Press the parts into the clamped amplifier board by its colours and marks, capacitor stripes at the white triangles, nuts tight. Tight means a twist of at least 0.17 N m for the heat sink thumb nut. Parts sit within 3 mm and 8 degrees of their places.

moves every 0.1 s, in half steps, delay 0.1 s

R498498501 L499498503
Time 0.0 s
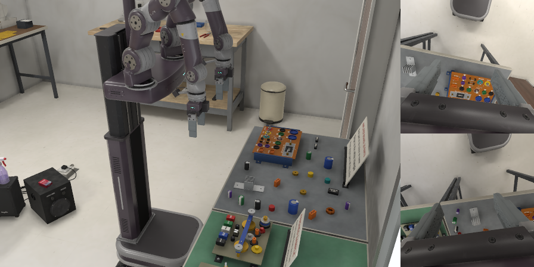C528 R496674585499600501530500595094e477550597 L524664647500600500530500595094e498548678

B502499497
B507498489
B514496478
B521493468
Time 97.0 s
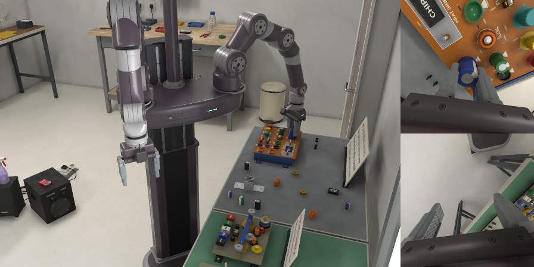C528 R452675504500600501591499540094e450550525 L609718655501600501452500588033e582598639

hold
L498506501
hold
hold
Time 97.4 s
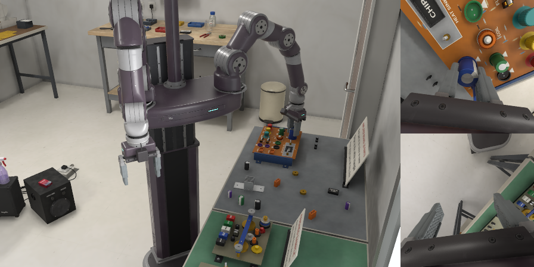C528 R453674504500600501591500540094e450550525 L609718655500600500452500588033e582598639

L498512501
L498518501
L498522501
L500526500
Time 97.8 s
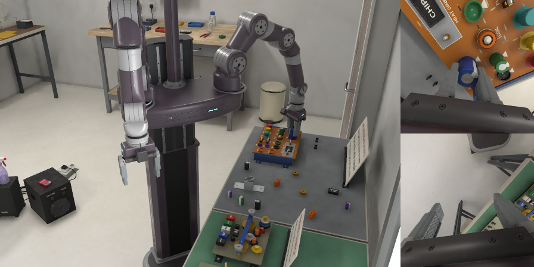C528 R452674504500600501591499540094e450550525 L609718655500600500452500588033e582598640

L500528500
hold
L498528501
L498526501
L498516501
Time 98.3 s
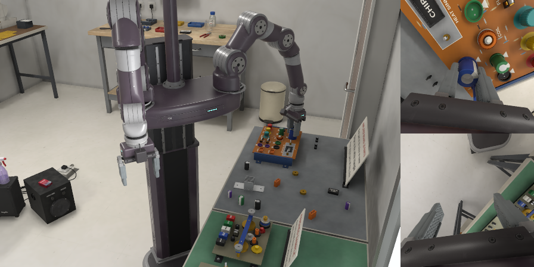C528 R452675504500600501591499540094e450550525 L609718655501600501451500587033e582599640

L498506501
L498504501
hold
hold
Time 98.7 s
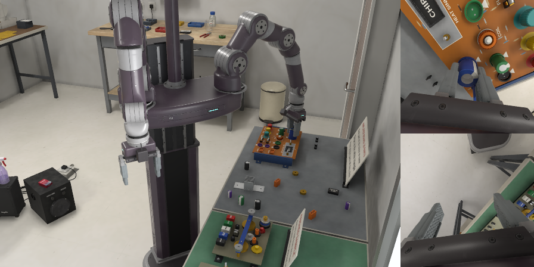C528 R453674504500600501591500540094e450550525 L609718655501600501451500587033e582598639

L498498501500500500500
hold
hold
hold
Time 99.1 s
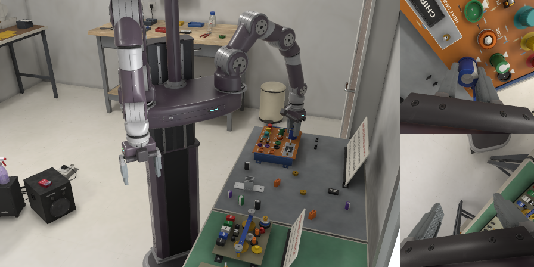C528 R453674504500600501591500540094e450550525 L609718655501600501451500587033e582598639

L497498499
hold
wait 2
L497498499500500500510
L497498499500500500508
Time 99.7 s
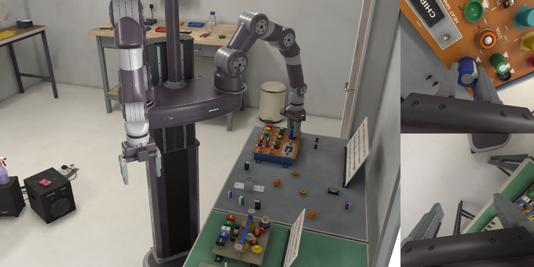C528 R453674504500600501591500540094e450550525 L609718655501600501451500587033e582598639

hold
L498494501
L500488500
L499472498499500503500
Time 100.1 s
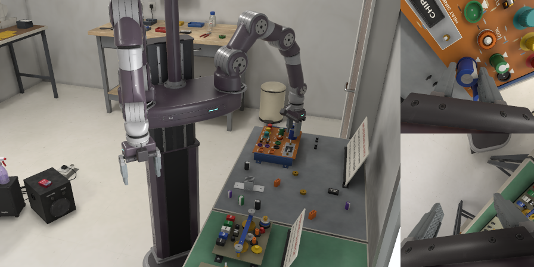C528 R453674504500600501591500540094e450550525 L609718655501600501451500587041e581597639

L498452497
L501440487500498500500
L503440472
L508452450500496500500
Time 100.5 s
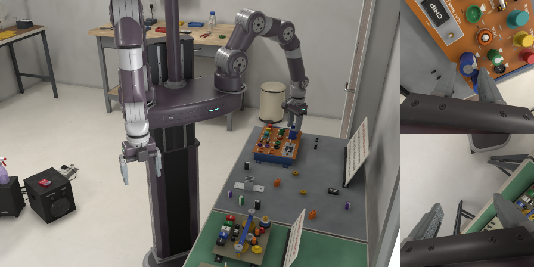C528 R453674504500600501591500540094e450550525 L610707653500600501450500587041e579587636

L516470428500492500500
L520486413498490501500
L519496404498490501500
L520500402500490500500
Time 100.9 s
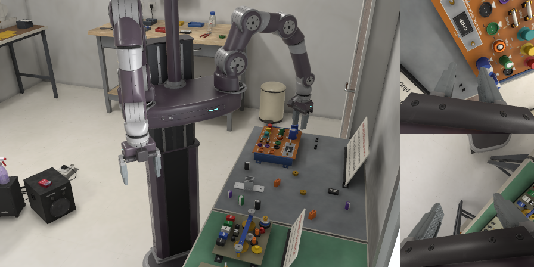C528 R453674504500600501591500540094e450550525 L613701637500600501446499584041e581582624

L520500402499488498500
L520500402497488499500
L520500402497490499500
L521502403497490499500
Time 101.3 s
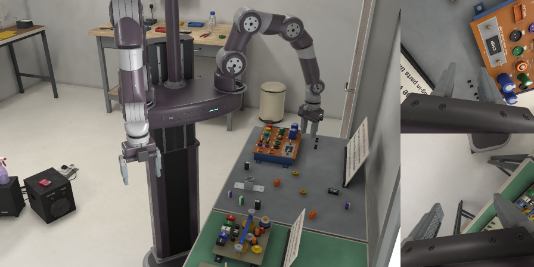C528 R453674504500600501591500540094e450550525 L617702615500600501439499579041e584583611

L523504402497490499500
L521510400497488499500
L520516402497488499500
L520522402499490498500
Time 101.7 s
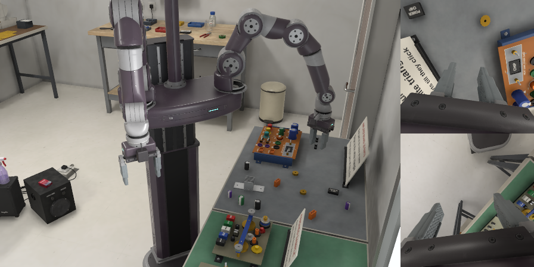C528 R453674504500600501591500540094e450550525 L622703593500600501432499574041e587586598

L521526403499490498500
L521530403497490499500
L520534402497488499500
L521538400497488499500
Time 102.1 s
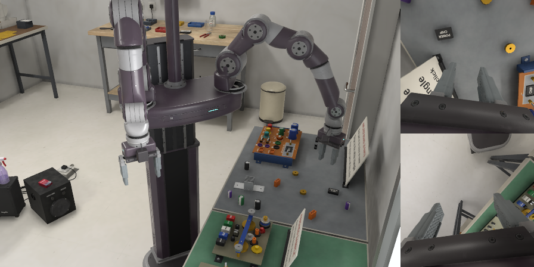C528 R453674504500600501591500540094e450550525 L626710572500600501427499568041e590596585

L523538402497490499500
L521534403499490498500
L521530403498490497500
L518524410496490498500
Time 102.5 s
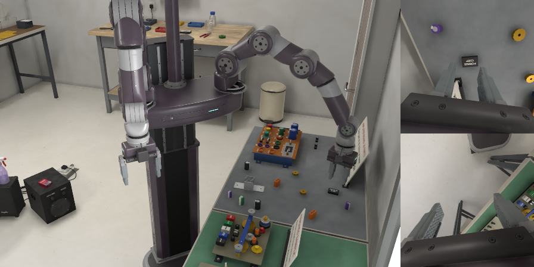C528 R453674504500600501591500540094e449550525 L631718550499600501421499562041e591610572

L515520424497492499500
L511514443499494498500
L507508462499496498500
L502504482
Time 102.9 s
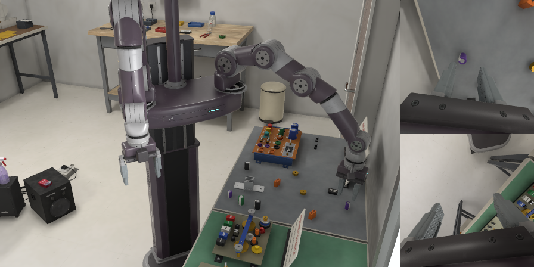C528 R453674504500600501591500540094e449550526 L634722535500600501418499557041e590620566

hold
L499498498
hold
hold
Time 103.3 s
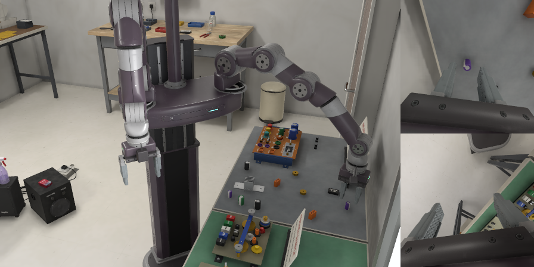C528 R453674504500600501591500540094e449550525 L634722534500600500418500557041e590621566

L498502501
L498510501
L498520501
L498530501
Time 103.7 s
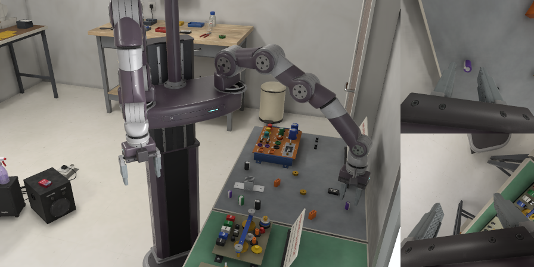C528 R453674504500600501591500540094e449550525 L634725534500600500418500557041e590624566

L498528501
L498518501
L498508501
hold
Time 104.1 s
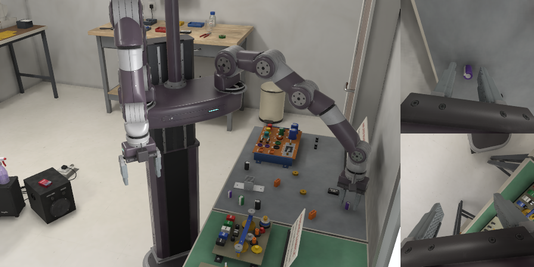C528 R453674504500600501591500540094e449550525 L635730533500600500418500557041e590629566

hold
L497498502
hold
L498498501499500498460
hold
